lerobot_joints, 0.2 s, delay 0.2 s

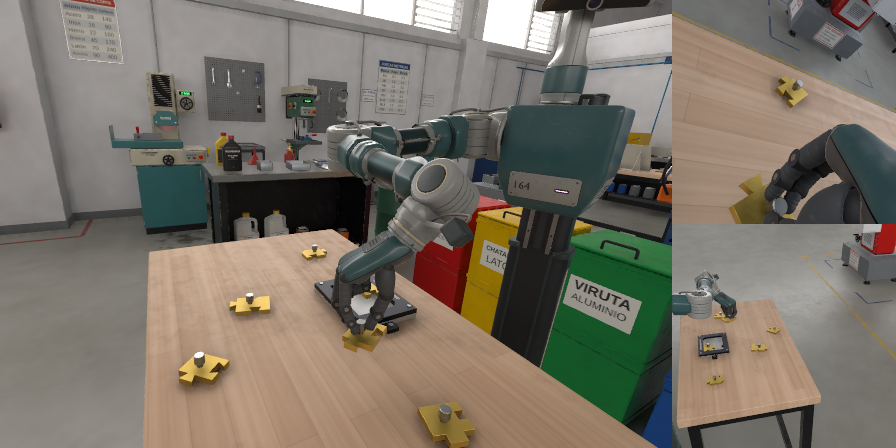R joints 84 26 -93 98 -130 99 -67, 581 -54 77, 1 2 -100, 75 -66 -1, 6, tips 15 36 124, 24 57 126, 6 56 125, -10 43 56, -22 42 51. Torso joints 695. Base. Camera 907 217 362, -66 -68 -31, -73 69 4
{"j1.pos": 84.0, "j2.pos": 26.2, "j3.pos": -92.9, "j4.pos": 98.4, "j5.pos": -130.5, "j6.pos": 99.1, "j7.pos": -67.1, "grip.pos": 6, "thumb_x.pos": 14.7, "thumb_y.pos": 35.6, "thumb_z.pos": 124.0, "index_x.pos": 23.8, "index_y.pos": 57.0, "index_z.pos": 125.6, "middle_x.pos": 5.9, "middle_y.pos": 55.7, "middle_z.pos": 124.8, "ring_x.pos": -10.0, "ring_y.pos": 42.8, "ring_z.pos": 55.9, "little_x.pos": -21.8, "little_y.pos": 41.6, "little_z.pos": 51.1, "t1.pos": 695.4, "forward.pos": 0.0, "left.pos": 0.0, "turn_left.pos": 0.0}

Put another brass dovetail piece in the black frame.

{"j1.pos": 89.7, "j2.pos": 22.9, "j3.pos": -99.0, "j4.pos": 96.5, "j5.pos": -114.6, "j6.pos": 109.3, "j7.pos": -39.3, "grip.pos": 0, "thumb_x.pos": 16.8, "thumb_y.pos": 48.8, "thumb_z.pos": 119.4, "index_x.pos": 21.9, "index_y.pos": 47.6, "index_z.pos": 122.1, "middle_x.pos": 5.6, "middle_y.pos": 51.4, "middle_z.pos": 122.5, "ring_x.pos": -10.2, "ring_y.pos": 43.1, "ring_z.pos": 55.8, "little_x.pos": -21.5, "little_y.pos": 41.6, "little_z.pos": 51.0, "t1.pos": 692.5, "forward.pos": 0.0, "left.pos": 0.0, "turn_left.pos": 0.0}
